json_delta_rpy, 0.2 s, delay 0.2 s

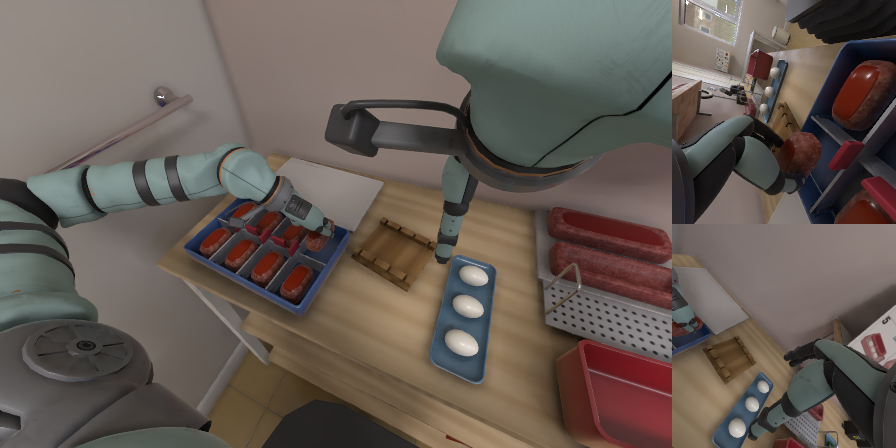R 343 23 301, 0 0 -100, 100 0 0, 81, tips 13 -10 103, 18 89 104, 3 90 105. L 433 243 77, 40 -2 -91, 5 100 0, 22, tips 13 -15 104, 13 -60 105, 5 -37 54. Base. Head 26 41. Camera 138 39 491, 58 33 -74, 43 -90 -6

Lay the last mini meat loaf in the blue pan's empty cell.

{"left": {"position": {"x": 1.4, "y": -0.9, "z": -7.8}, "grip": 0.08}}
